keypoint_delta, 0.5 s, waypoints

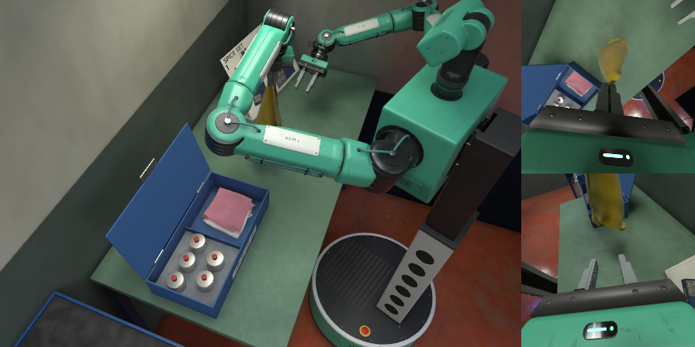R 157 1052 1259, -46 50 -74, -85 1 53, 38. L 29 857 1054, -8 100 3, 99 7 15, 2. Base. Camera 2135, -1 78 62, 100 1 0

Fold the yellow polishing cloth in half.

R500499490493499501495500504 L502498503491500499504501489 B500500500
